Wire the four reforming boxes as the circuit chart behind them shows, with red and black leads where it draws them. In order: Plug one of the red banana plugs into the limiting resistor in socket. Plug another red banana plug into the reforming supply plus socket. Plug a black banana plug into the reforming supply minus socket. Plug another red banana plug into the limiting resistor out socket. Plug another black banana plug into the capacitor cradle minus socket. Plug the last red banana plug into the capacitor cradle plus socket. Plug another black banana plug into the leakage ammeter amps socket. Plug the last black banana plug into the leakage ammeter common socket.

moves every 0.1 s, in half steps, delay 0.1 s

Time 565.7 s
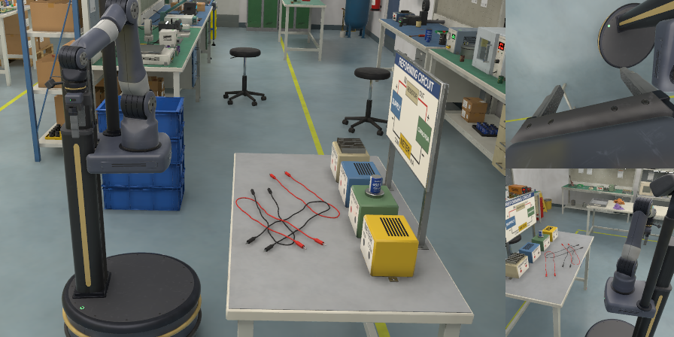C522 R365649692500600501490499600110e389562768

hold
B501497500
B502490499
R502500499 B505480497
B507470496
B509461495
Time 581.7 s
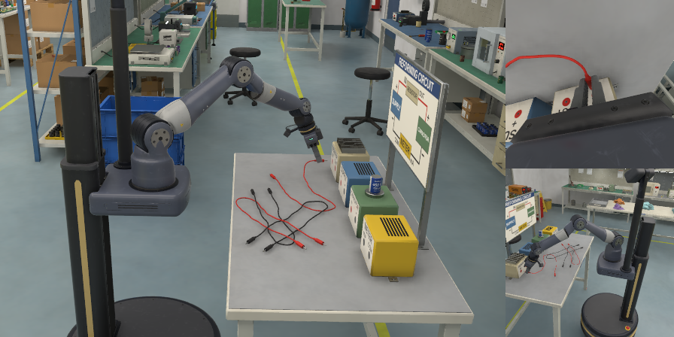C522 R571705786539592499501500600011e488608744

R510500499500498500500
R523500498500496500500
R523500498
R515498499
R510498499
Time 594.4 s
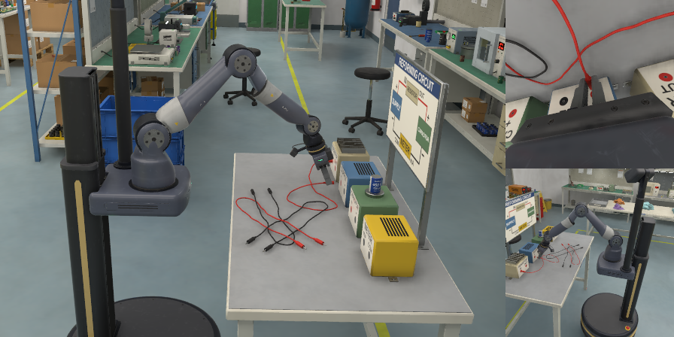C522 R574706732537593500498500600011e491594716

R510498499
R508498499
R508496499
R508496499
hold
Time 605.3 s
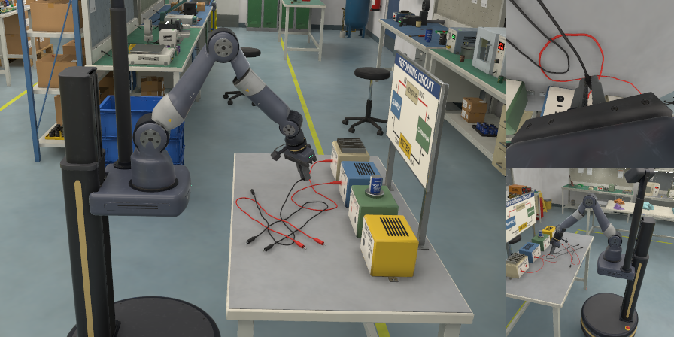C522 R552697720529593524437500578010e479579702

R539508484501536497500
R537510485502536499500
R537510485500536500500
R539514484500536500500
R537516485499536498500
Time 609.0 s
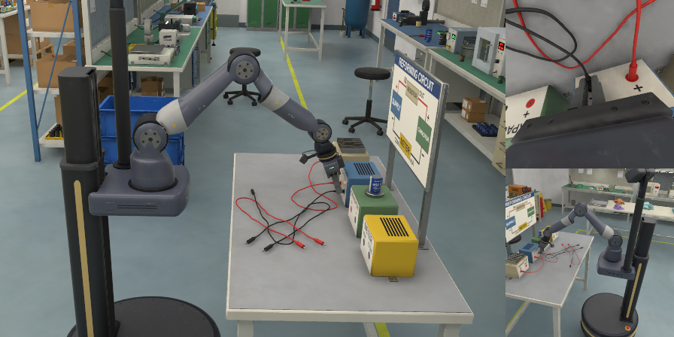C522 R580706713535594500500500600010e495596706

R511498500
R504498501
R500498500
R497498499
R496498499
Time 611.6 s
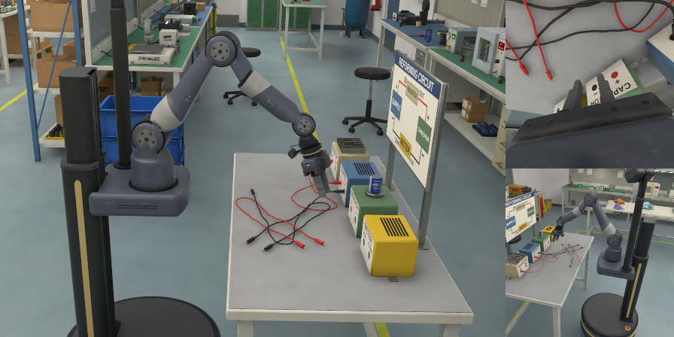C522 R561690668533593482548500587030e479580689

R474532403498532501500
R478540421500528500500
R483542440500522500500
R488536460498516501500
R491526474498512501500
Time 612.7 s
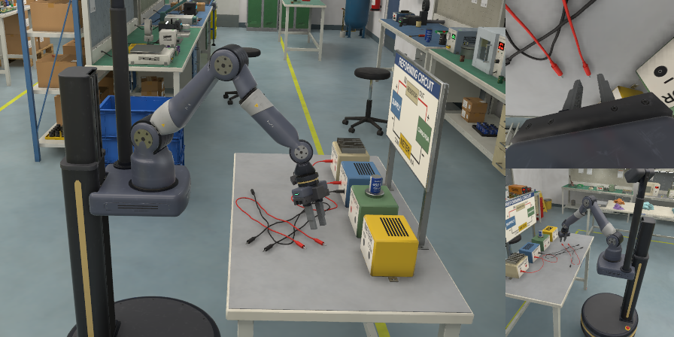C522 R554704641525593472574500567030e485587677

R498498501
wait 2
R499512496
R499526492500502500500
R500538489
R503540490500502500500
R502534495
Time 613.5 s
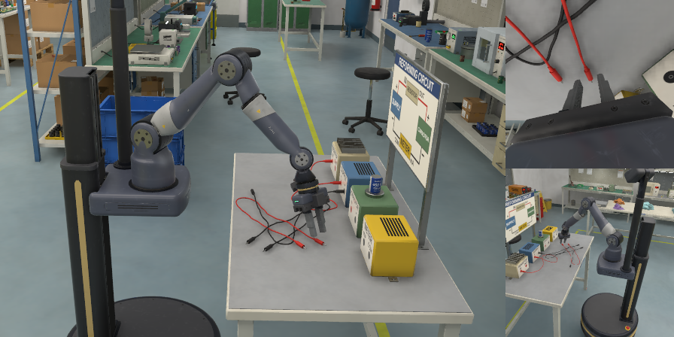C522 R554710640525593472575500566030e487590675

R499524498
R498514501
R498508501
hold
hold
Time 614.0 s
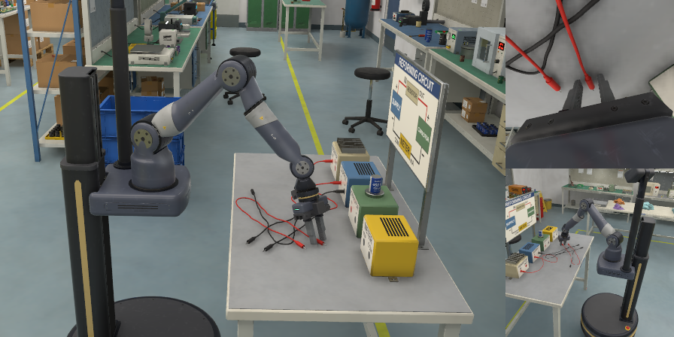C522 R555715639525593472575500566030e490594674

R497502499500500500470
hold
hold
hold
hold
hold
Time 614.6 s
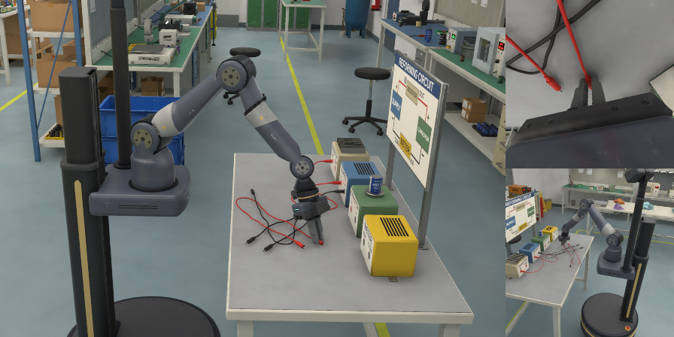C522 R555715639525593472575500566010e490594674

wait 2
R499486504
R501466510
R500444519500496500500
R501430532500490500500
R502426552500484500500
R504430577500482500500
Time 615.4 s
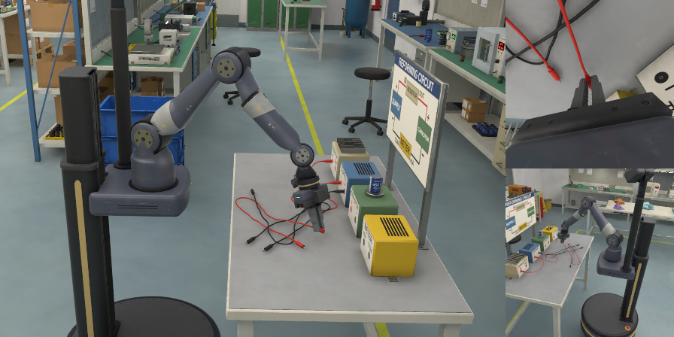C522 R555705643525593473573500569010e485588678

R504450596500480500500
R506472606500480500500
R505488609502480499500
R506498606502482499500
R505502611499482498500
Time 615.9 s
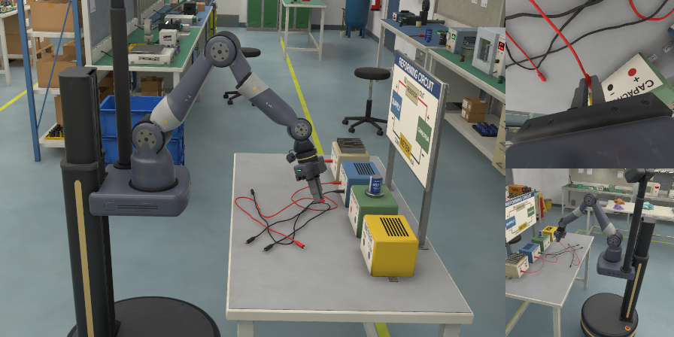C522 R557693669530593477559501581010e479579690

R506502612499480498500
R503502611502480499500
R504502607502480499500
R505502609500480500500
R505502611500480500500
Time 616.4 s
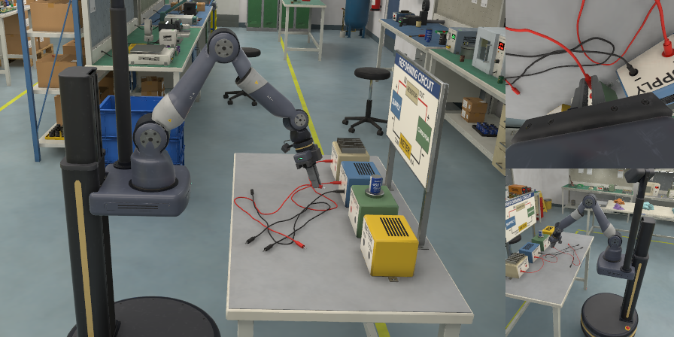C522 R559694703535592484541500591010e479580706

R505502609502482499500
R505502609502482499500
R505500609500480500500
R504502607500480500500
R507504608502480499500
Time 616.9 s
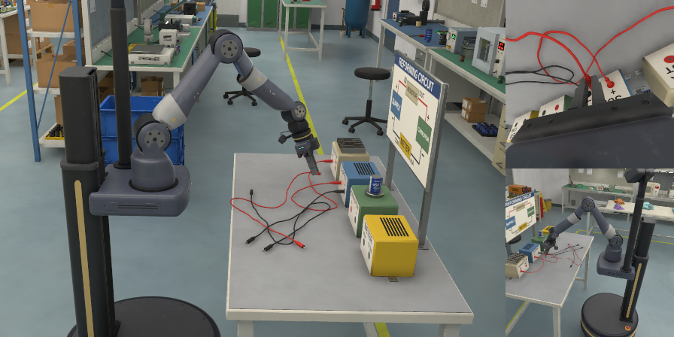C522 R561695730537592489526501597010e480583717

R510508605502482499500
R520516603502482499500
R528526598500480500500
R533532575500482500500
R533532552501486497500
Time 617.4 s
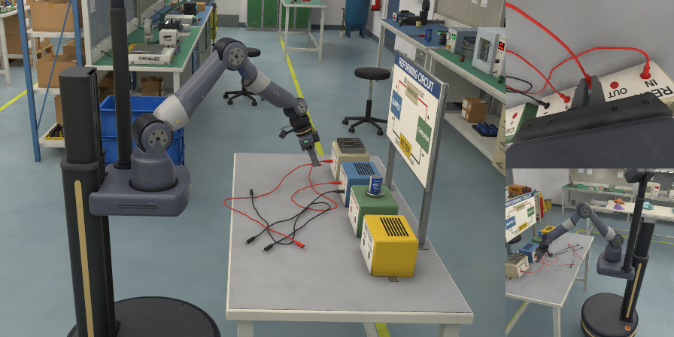C522 R566699759538592496508501600010e484592731

R526524527501492497500
R517516513502494499500
R508508506
R502500499
hold
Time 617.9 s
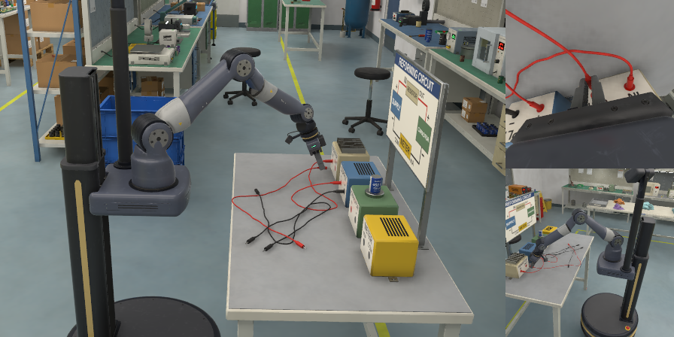C522 R572706768539592500499500600010e489601735

hold
hold
hold
hold
R499496496
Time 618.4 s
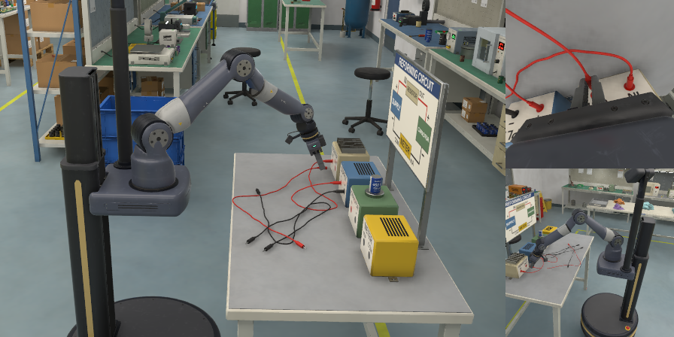C522 R572706768539592500499500600010e489601735

hold
R499498496
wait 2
R508498497
R516498498
R516498498
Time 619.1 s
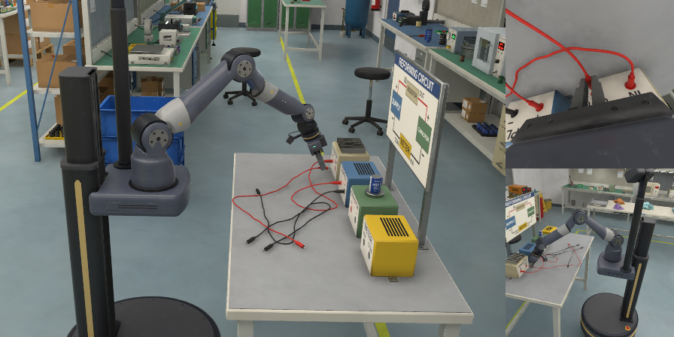C522 R574706767539592500499500600010e489601735

R513496500
R510496499
R509498497
R508498497
R508498497
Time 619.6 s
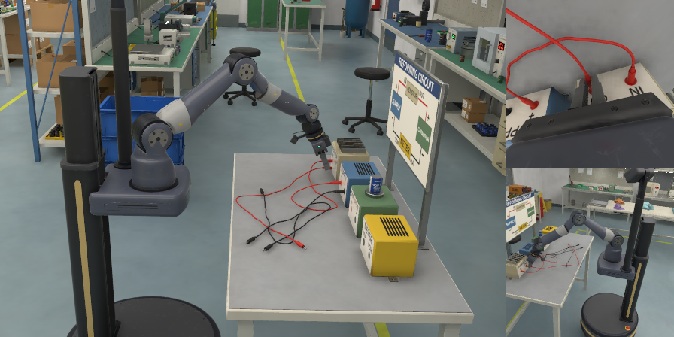C522 R577706767539592500499500600010e491604735

hold
hold
hold
R510498499
R516496498
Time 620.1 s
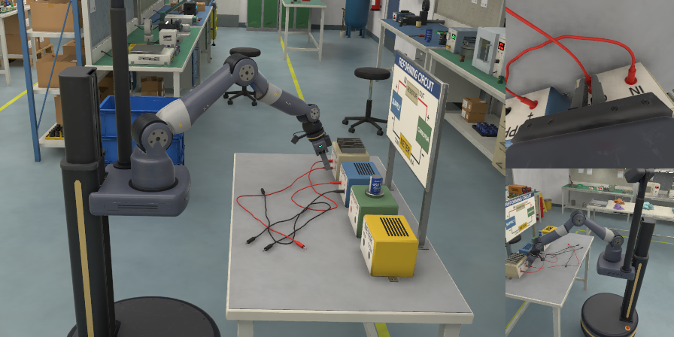C522 R578706768538592500499500600010e492605735

R520498497
R523498498
R525498498
R520498497
hold
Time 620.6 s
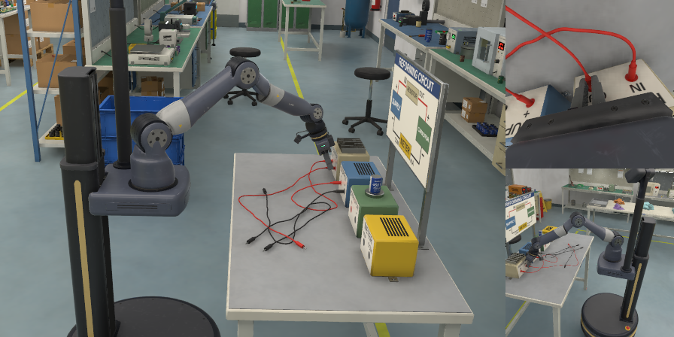C522 R580705768537593500499500600010e493607735

hold
hold
R510498499
R504498499
R499498498
R497498497
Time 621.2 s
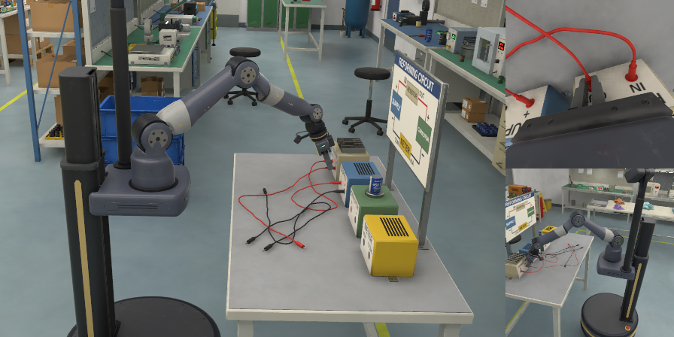C522 R580706768538592500499500600010e493606735

hold
hold
R497496497500502500520
hold
hold
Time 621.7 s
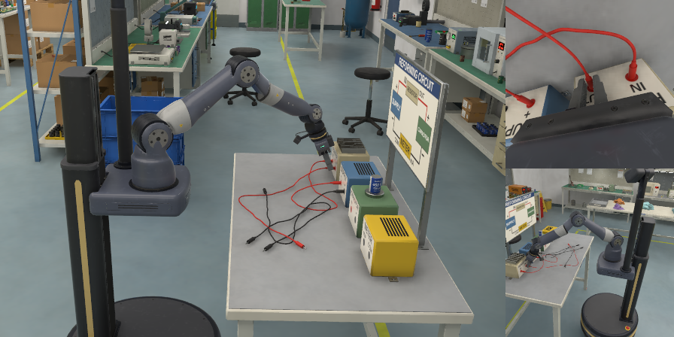C522 R580705767539592500500500600024e493606734

hold
hold
hold
R489480498
R479462495
R467448484500512500500
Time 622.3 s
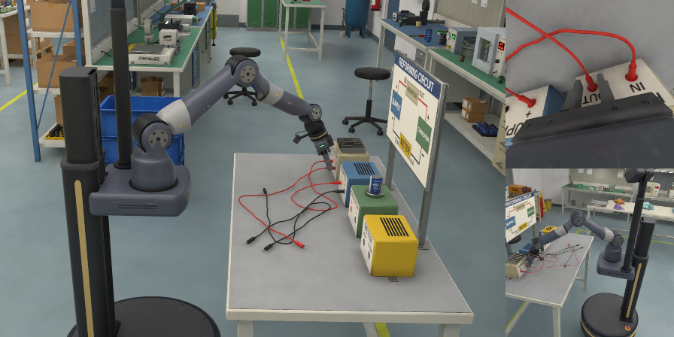C522 R578703767539592500500500600030e490602734

R459446468500524500500
R455454452500530500500
R452464436500536500500
R453478428501536502500
R456486424501536502500
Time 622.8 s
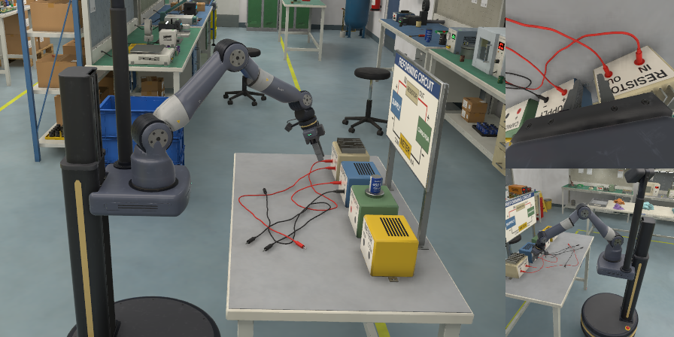C522 R568692758538592492522500598030e483590730

R457492422500536500500
R459496419498536501500
R458498417498536501500
R459500419500536500500
R459500421500536500500
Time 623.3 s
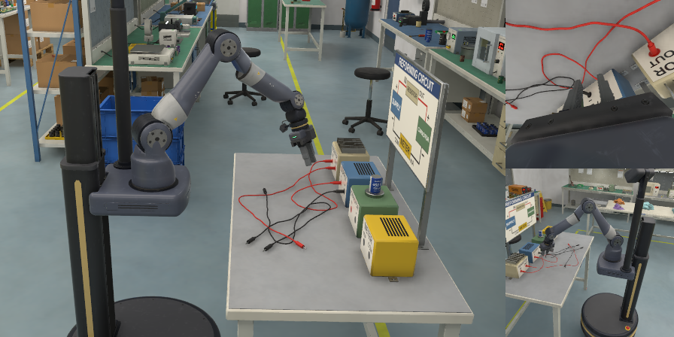C522 R556690736533592479554500584030e477582722

R459500419501538502500
R459498419501536502500
R459498421500536500500
R457500420500536500500
R458498424500536500500
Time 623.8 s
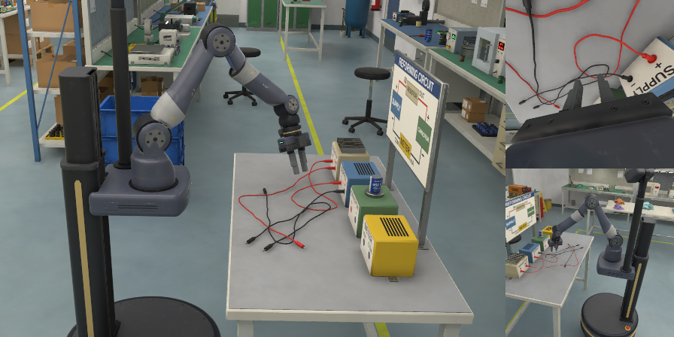C522 R545690714523592470579500561030e473577714

R457498422500536500500
R459500421500536500500
R459500421499536503500
R458498424499534503500
R458498424500536500500
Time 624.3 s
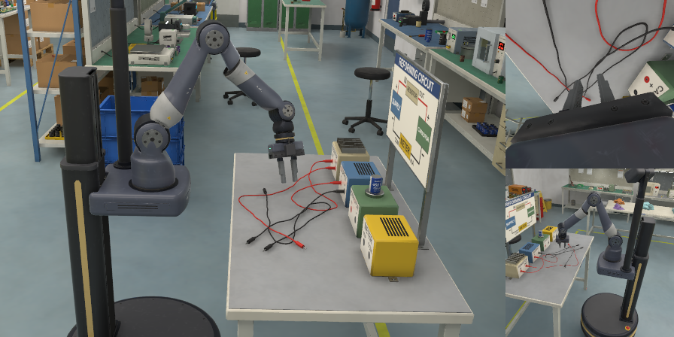C522 R534690693511593464595500530030e470573705

R457500420500536500500
R457500422500536500500
R458500424500536500500
R458500424500536500500
R455504422500536500500
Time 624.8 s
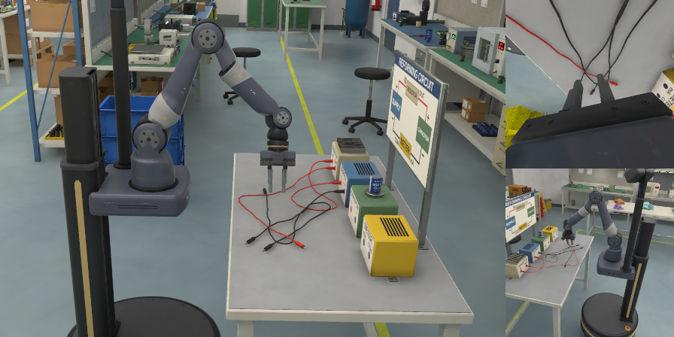C522 R523690672499593463600500496030e468572696

R456510424500536500500
R459518427498536501500
R462528429498536501500
R465534436500534500500
R470538447500530500500
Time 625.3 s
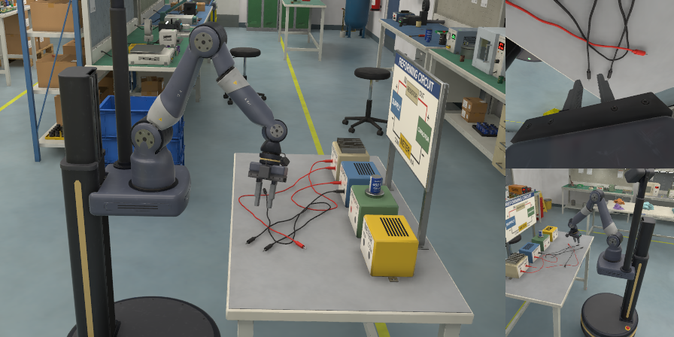C522 R511695652486593465593500462030e469573685

R477538459500526500500
R484530472500518500500
R490520484500512500500
R494510494
hold
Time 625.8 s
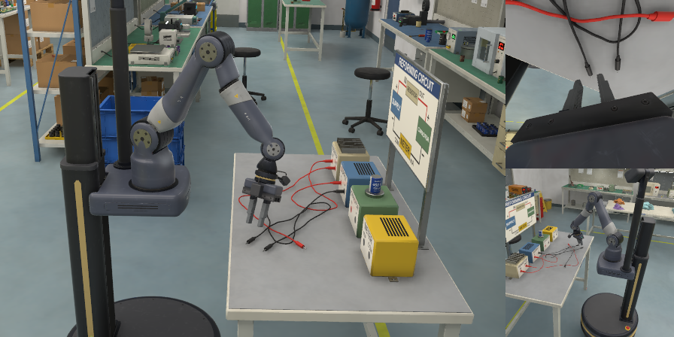C522 R505703642478593470582501443030e474578677

hold
R500498500
hold
hold
R500500500
R501500502
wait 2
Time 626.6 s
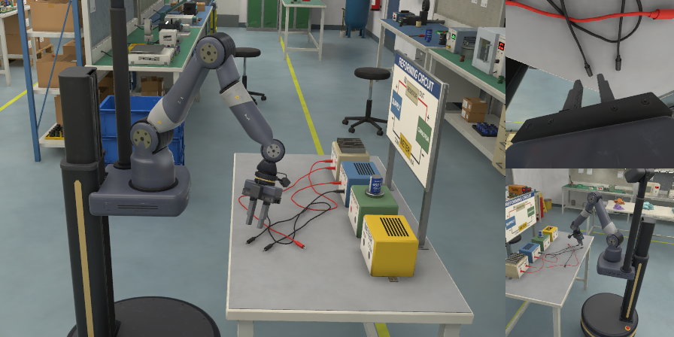C522 R505704641478593470582501443030e475579677

hold
R494512496
R490524491
R492536488499502498500
R492540490
R494534494
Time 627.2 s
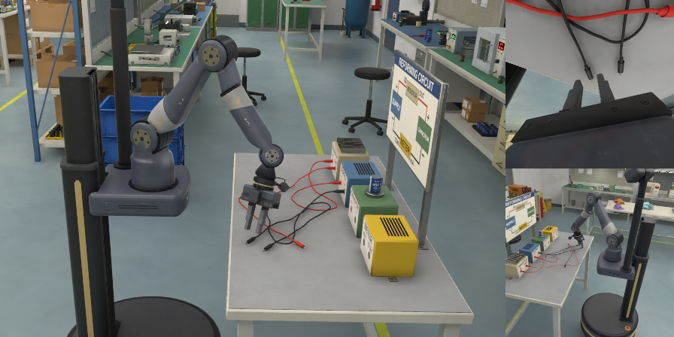C522 R504709640478593470582500442030e477581675

R497522497
R498514501
R500508500
R500504500
R500502500500500500500
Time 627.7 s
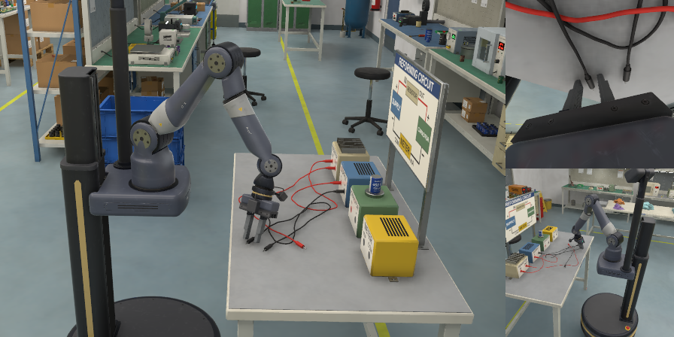C522 R503715639478593470581500442030e481585673

R500502500500500500470
hold
hold
hold
hold
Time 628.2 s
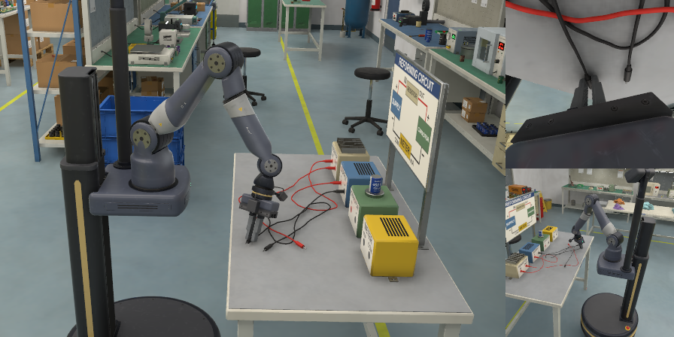C522 R503715639478593470581501442010e481585673

hold
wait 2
R504488499
R506472500
R510460503500490500500
R512458504500478500500
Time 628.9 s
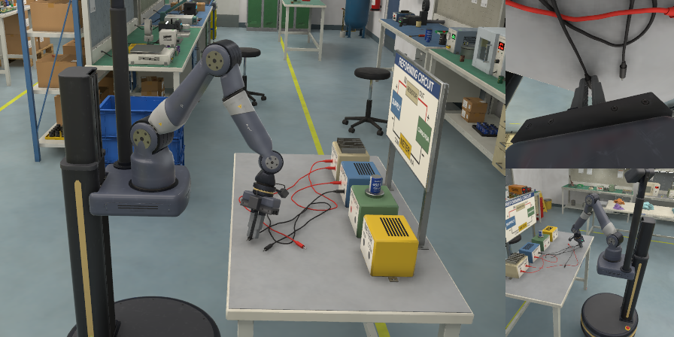C522 R505711639479593470582500443010e479583674

R516458503500470500500
R520460503500466500500
R525464506500464500500
R530468506500464500500
R534472507500464500500
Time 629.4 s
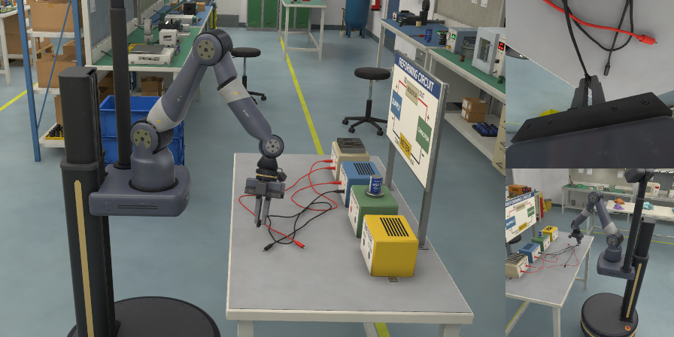C522 R512700641490593464596500473010e472576679

R537474508500464500500
R539478509500464500500
R542484511500464500500
R545488512499464498500
R545492512499464498500
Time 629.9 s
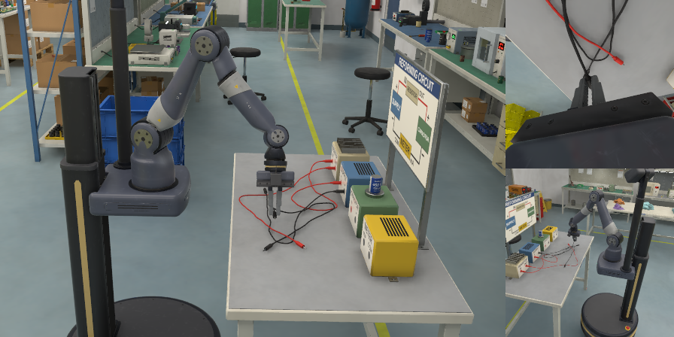C522 R522695643501593463600500505010e470574682

R545496512500462500500
R545498512500462500500
R545500512500464500500
R542500511500464500500
R545502512500462500500
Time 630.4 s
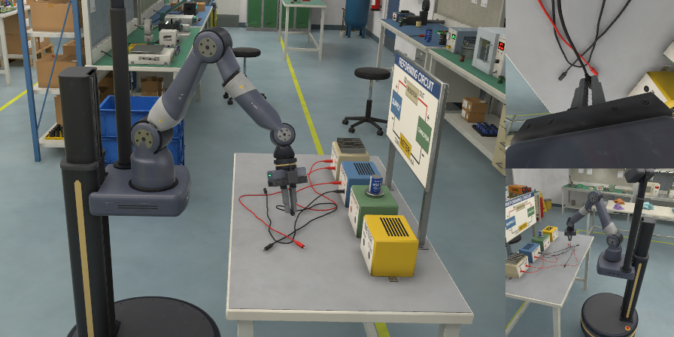C522 R536694647515593466590501543010e473576683

R543502512500464500500
R543502512500464500500
R545502514501464497500
R543504514501464497500
R543504512500464500500
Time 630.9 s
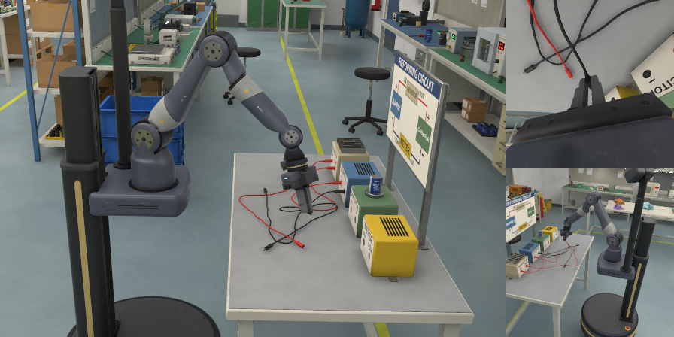C522 R547695650526593473573500569010e476578682

R543504512500464500500
R543506512500462500500
R541510513500462500500
R541512513500464500500
R541512513499464498500
